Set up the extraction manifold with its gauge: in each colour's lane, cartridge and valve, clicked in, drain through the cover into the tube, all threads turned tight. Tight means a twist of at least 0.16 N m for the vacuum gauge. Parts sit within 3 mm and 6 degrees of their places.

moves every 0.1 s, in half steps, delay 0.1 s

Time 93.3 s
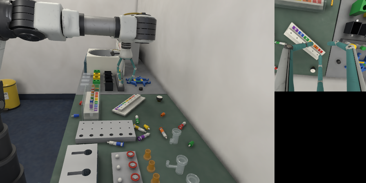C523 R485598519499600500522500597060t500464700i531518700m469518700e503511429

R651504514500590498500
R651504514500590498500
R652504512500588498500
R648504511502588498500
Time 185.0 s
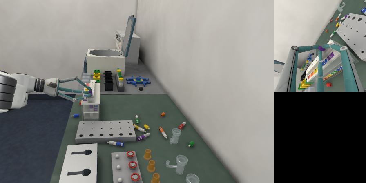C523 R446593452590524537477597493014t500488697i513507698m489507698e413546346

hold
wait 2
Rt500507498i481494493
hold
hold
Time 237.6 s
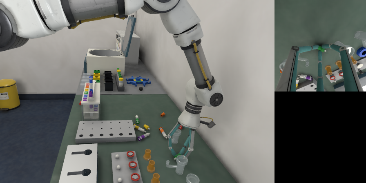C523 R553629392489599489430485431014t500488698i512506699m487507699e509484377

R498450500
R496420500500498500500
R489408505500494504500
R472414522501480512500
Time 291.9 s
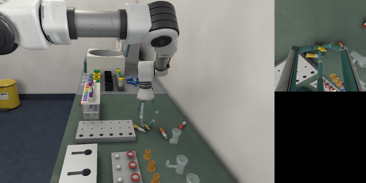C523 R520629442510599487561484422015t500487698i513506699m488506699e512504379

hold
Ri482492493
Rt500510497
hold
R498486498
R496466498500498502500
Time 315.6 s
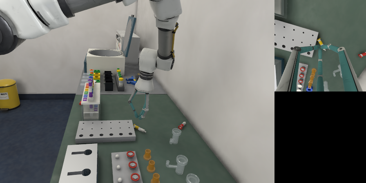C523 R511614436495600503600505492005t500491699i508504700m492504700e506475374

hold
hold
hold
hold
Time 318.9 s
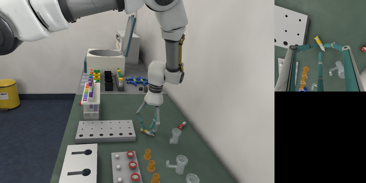C523 R523623428497600502600503492032t500478699i519511699m481512699e508480372

hold
hold
hold
R498496498
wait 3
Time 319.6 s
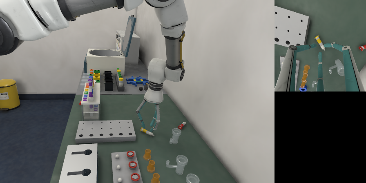C523 R523621428497600502600503492032t500478700i519511699m481511699e508478371

R498482500
R498466500
R498456500
R496458498
R498470498
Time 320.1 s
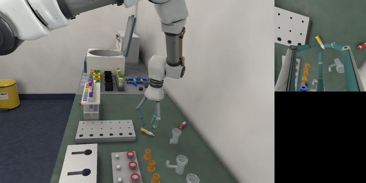C523 R523617428497600502600503492032t500478700i519511699m481511699e507475370

hold
hold
hold
hold
hold
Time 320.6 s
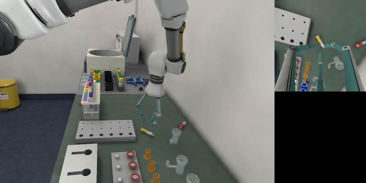C523 R523613428497600502600503492032t500478700i519511699m481511699e506473369

hold
R492498499500502500500
R484498499498508502500e508516499
R474498500496516502500e513526491
R468498501494524501500e517536486
R465500505492530499500e520546484
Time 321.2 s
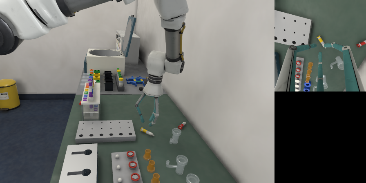C523 R520614428496600501599504486032t500478700i519511699m481511699e507474368

R467498507490534497500e520550484
R475496512491538493500e519554486
R485492515493540489500e517550490
R492490517495540486500e515548493
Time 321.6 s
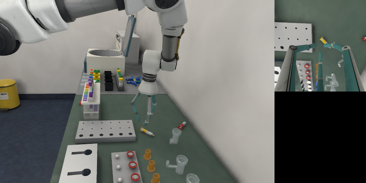C523 R515614429498600496594501466032t500478700i519511699m481511699e509480365

R498488520497536484500e512544497
R502488518499530484500e510540501
R503488514499522488500e506526505
R503492508501514492500e504518504
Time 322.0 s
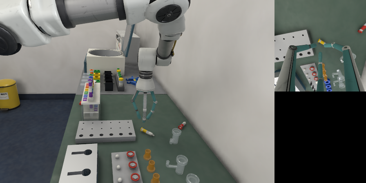C523 R516612433506600495585492447032t500478700i519511699m481511699e511487363

hold
R500496500500502498500
hold
hold
hold
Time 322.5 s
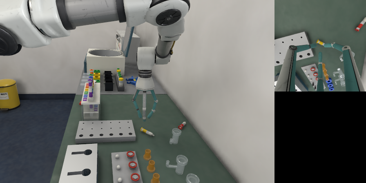C523 R517612434508599494582490444032t500478700i519511699m481511699e512488363

R496518498
R496540498
R498554498
R498550498
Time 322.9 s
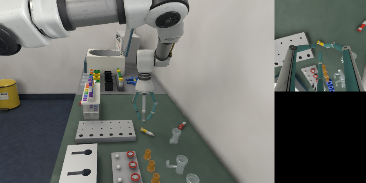C523 R516616434508599494582490444032t500478700i519511699m481511699e512490365

R498532498
R498514498
hold
hold
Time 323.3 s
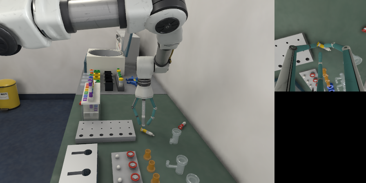C523 R517621434508599494582490444032t500478700i519511699m481511699e513493367

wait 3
R496514500
R496530500502500500500
R496540500
R500538498
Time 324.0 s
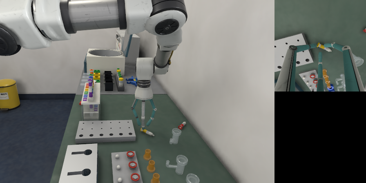C523 R516624434508600494582490444032t500478700i519511699m481511699e513495368

R498524498
hold
R498500498
hold
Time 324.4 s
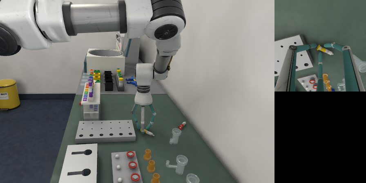C523 R516629434508600495582490444032t500478700i519511699m481511699e513497370

Rt500506500i496497500m504497500
Rt500512500i491494500m509494500
Rt500511500i490494500m510494500
Ri496498500m504498500
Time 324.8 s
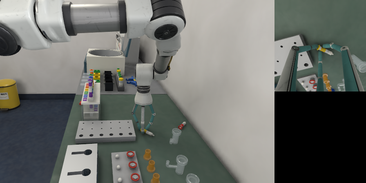C523 R516630434508600495582490444017t500487700i513507699m487507700e513497370

Rt500503499i497499499m504498499
Rt500508497i490495496m510494496
Rt500512495i484491493m517491493
Rt500513495i483490493m518490492
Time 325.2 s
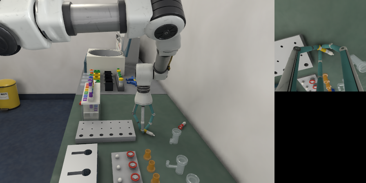C523 R516629434508600495582491444011t500491699i512506699m488506700e513497370

Rt500510496i483491493
Ri483492493
Rm517492493
hold
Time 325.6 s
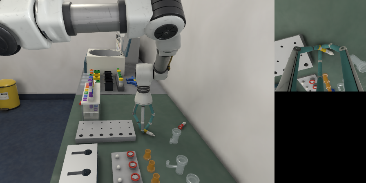C523 R516629434508600495582490444009t500492698i511505699m489505699e513497370

hold
R496478498
R492454501500498502500
R479430514497494514500
R459420528496488526500
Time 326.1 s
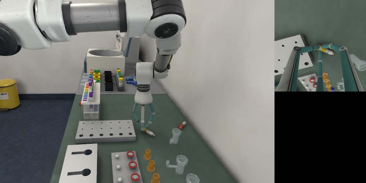C523 R516627434508600495582491444009t500493698i511506699m489506699e513496369

R440420547494480542500
R420420561495474556500
R409424568496470564500i482493493m518492493
R405424574498470566500
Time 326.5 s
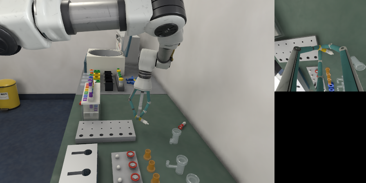C523 R506613441488599491588507453009t500493698i511506699m489506699e513496369

R403426571502470566500
R403426571504472569500
R401426571508474569500
R401428569510476569500
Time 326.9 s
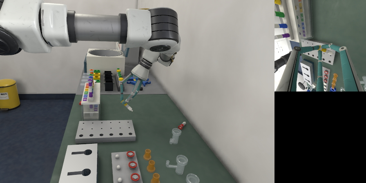C523 R487600453452587486585542469009t500493698i511506699m489506699e513508378

R401430569514478568500
R401432567516480568500
R399432569518484568500e455580580
R399432567520486568500
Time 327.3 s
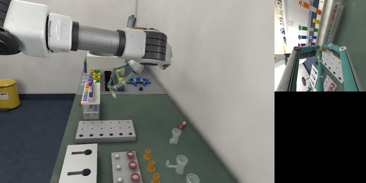C523 R469586466423562482564575484009t500493698i511506699m489506699e508523391

R406438562518490564500
R413446554517494558500t500508497i482493493m519493492
R430462544514496547500
R445478531511498535500
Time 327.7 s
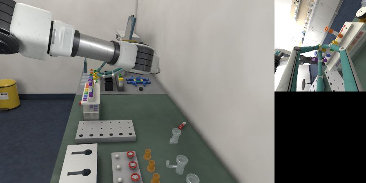C523 R451573477407530481531595497009t500493698i511506699m489506699e500535403

R464502517508500523500
R481520506
R492520499
R496512498
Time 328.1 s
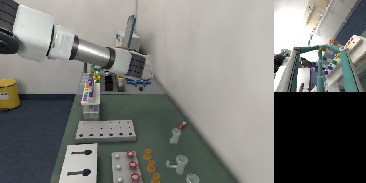C523 R444572482403515481515599502009t500493698i511506699m489506699e494542408

hold
Ri481494493
hold
hold
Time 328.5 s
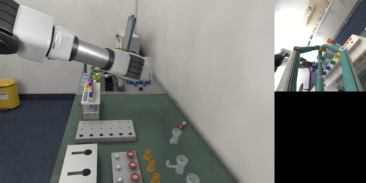C523 R443574483403515482514599502009t500493698i511506699m489506699e494543409

hold
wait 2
R496494496503500494500
R496492496505500488500
hold
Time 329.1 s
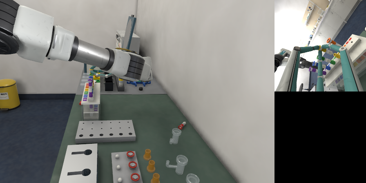C523 R444574482403515482515599502009t500493698i511506699m489506699e494543409

hold
hold
hold
Rt500507498i481493492
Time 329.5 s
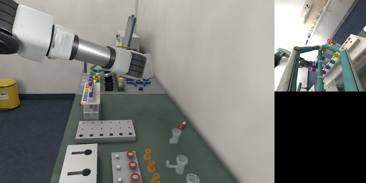C523 R443573482404520482519598504009t500493698i511506699m489506699e495541408

hold
hold
R498504498
R498510498
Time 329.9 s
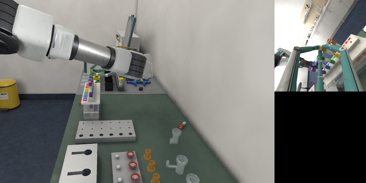C523 R443573482404520482519598504009t500493698i511506699m489506699e495541408

R496516498
R496516496
R496510496m520493492
hold
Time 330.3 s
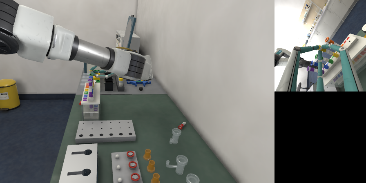C523 R444575483404520482519598504009t500492698i510506699m489506699e494542408

hold
hold
R498512496t500517493i472491488m528491487
R498520496500500498500t500524489i464486481m537485481
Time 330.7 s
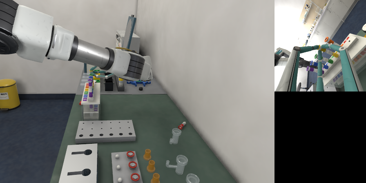C523 R443576483404519482519598505009t500491699i510505698m489505699e494543409

R498528496t500525489i463485481m537485481
R498528498
R498526498i464488482
hold
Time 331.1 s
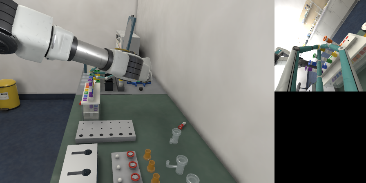C523 R443578483403519482518598505008t500488699i509501697m490500698e493544409

Rt500531487i467486483m534486482
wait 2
R498516496
hold
Rt500535484i464486480m537487480
R498522496t500538483i461485478m540485478
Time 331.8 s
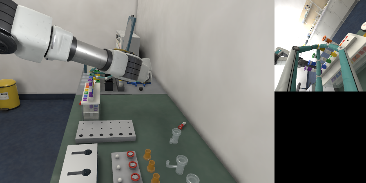C523 R443579483403519482518598505010t500486699i509498697m490497697e492545410

R498528496t500538482i460484477m541485477
R498528496
hold
hold
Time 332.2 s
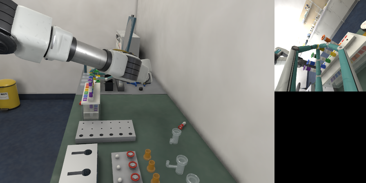C523 R443580483403519482518598505011t500485699i509496697m490495697e492545410

hold
R500520498t500537484i464488480m537489480
Rt500531487i470492485m531492485
Rt500528490i474494489m527495489
Rt500520493i482496493m518495493
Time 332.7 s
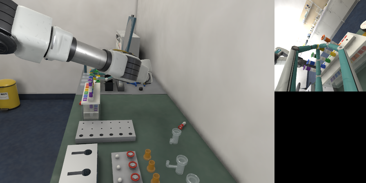C523 R444580483403518482518598505011t500485699i509496697m490495697e491545411

R498518496t500507498i494499498m507499498
Rt500501500i500501500m500501500
Rt500501499i501502500m499502500
Rt500502499i501503500m499503500
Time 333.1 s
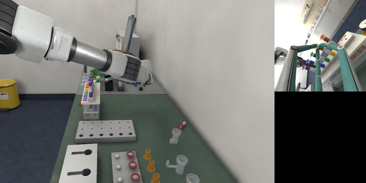C523 R444581483403519482518598505016t500481700i510495697m489494697e491546411

Ri502502500m498502500
Rt500504499i503502500m497502500
Rt500505498
R494502495t500504498i505504501m495504501
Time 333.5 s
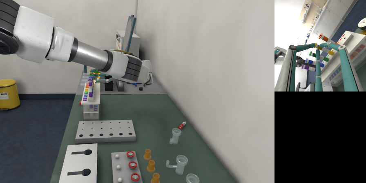C523 R444582483404520482519598505021t500476700i512498697m487497697e491545410

R494492495t500502499i506508502m494509502
R494482495t500502499i505510502m495510502
R494470495i503508501m498508501
R496466496i501505501m499505501
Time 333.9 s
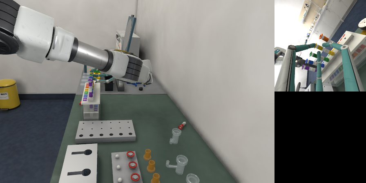C523 R444581483404520482520598504029t500477699i518506698m481506699e492545410

R496472496t500500501i501502501
hold
Rm500501500
hold
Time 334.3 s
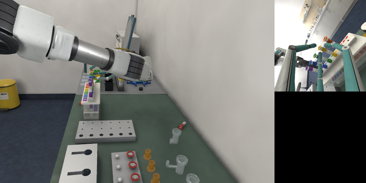C523 R444577483404520482520598504033t500477699i520511700m480510699e494543409

Ri500501500
R502496496
R516490499
R532478503
R540462504500500498500
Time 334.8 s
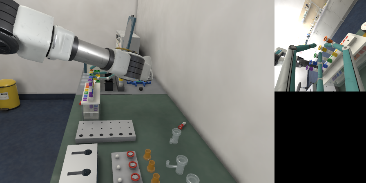C523 R445577483404520482520598504033t500477700i520512700m480511699e493543409

R534450503503502494500t500503500i497498500m502499500
R514450503506504482500t500509500i492495500m507496500
R492460501511508469500t500512500i489494500m510494500
R468472503517514449500t500502500i499499500m502499500
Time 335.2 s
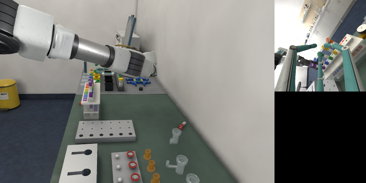C523 R451570484404524483523597505026t500481700i517510700m483510699e495539410

R449478503522518432500t500508497i490494496m510495496
R433480504528522412500t500503500i497498500m502499500
R421480505531524400500m502499501
R413482506534526395500t500499501i500500501m500500501
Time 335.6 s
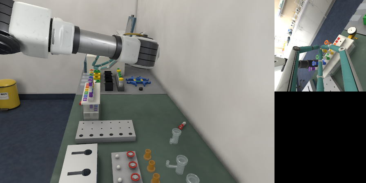C523 R445569486419559496558581512004t500491698i507504698m493505697e504525399

R409486508534524393500t500512495i485491493m515491494e484470541
R411494512532524390500t500501500i501500500m501499500
R414502516532524392500i503502502
R422518519529524402500
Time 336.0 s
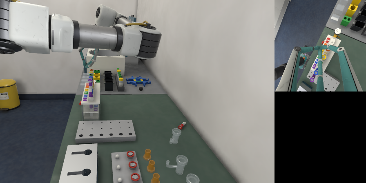C523 R433570489471594518595527512000t500493698i505502698m495503698e503518404

R432538516526522414500
R449558509520518434500t500499500
R463572505515512451500
R478580502509508469500
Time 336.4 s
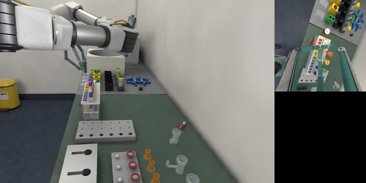C523 R424576493525591533597474500005t500491699i508505700m492504699e484521428

R486586499504504480500
R492588497
R496588498
R498586498
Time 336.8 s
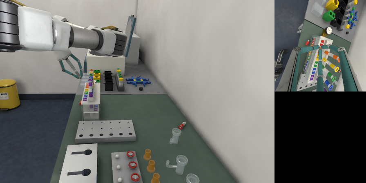C523 R422590494539585535591460495005t500491699i508505700m492504699e476528434

R500586496
R498586496
R498584498
R498574498
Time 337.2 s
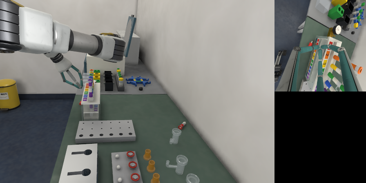C523 R422606494540585535591460495006t500491699i508505700m492504699e475534433

R498560498
R498536498
hold
hold
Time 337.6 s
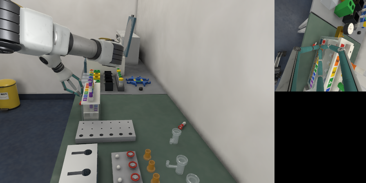C523 R422618494539585535591460495006t500491699i508505700m492504699e473539432

hold
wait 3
R498510498502502498500
R498524498
R498534498502504498500
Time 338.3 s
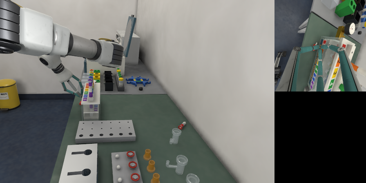C523 R422618494539585535591460495006t500491699i508505700m492504699e473539432

R498534500
R498530500
R498526498
R498516498
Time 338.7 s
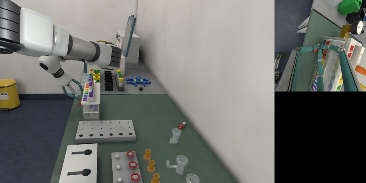C523 R422624494541584535591459493006t500491699i508505700m492504699e471542432

R498508500
R495502514
R493502530m498496501
R490500543
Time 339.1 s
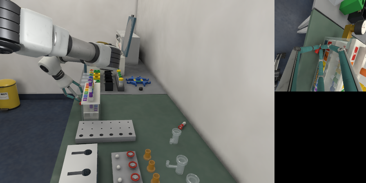C523 R422627494541584535591459493007t500490699i508505700m493508699e471543433

R490500547t500501500m500495500
R489498549m501494499
R489498549m501493499
R489496549
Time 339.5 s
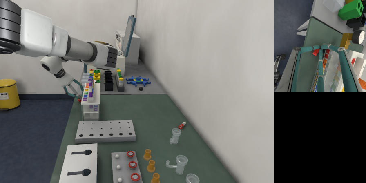C523 R421627502541584535591459493006t500491699i508505700m492505700e467543435

R490496547m500500499
R490496547m500503500
R490496547
R489496549
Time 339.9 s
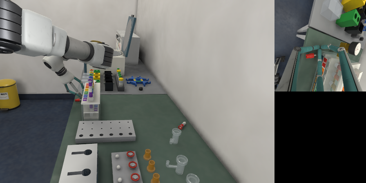C523 R419627511541584535591459493005t500491699i508505700m492503699e462543438

R490496547
R490496547
R490498547
R490498547
